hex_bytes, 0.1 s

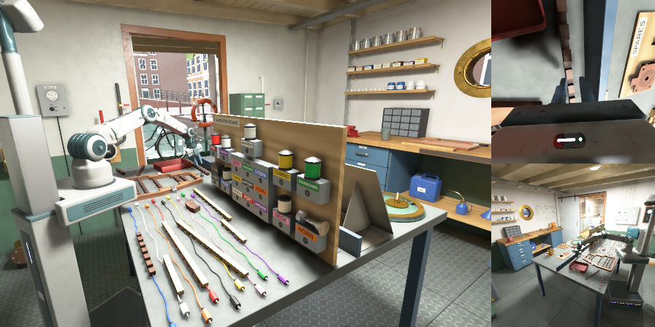R -335 433 1698, 24 96 14, 82 -28 50, 23. Base. Camera 1348, -1 25 97, 100 2 0

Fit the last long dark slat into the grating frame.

80E7E8864800800800C98800800800
